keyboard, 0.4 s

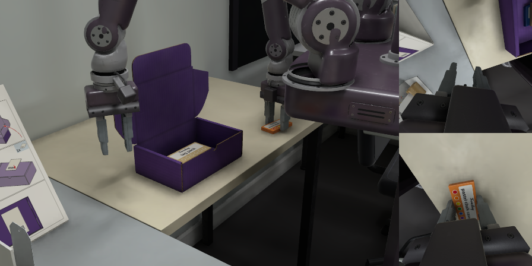R 219 525 1258, 1 100 0, -68 1 73, 44. L -170 391 833, 0 100 0, 95 0 31, 36. Base. Camera 543, -1 40 92, 100 1 0

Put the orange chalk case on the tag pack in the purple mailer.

R> a7 r90 s2 x10
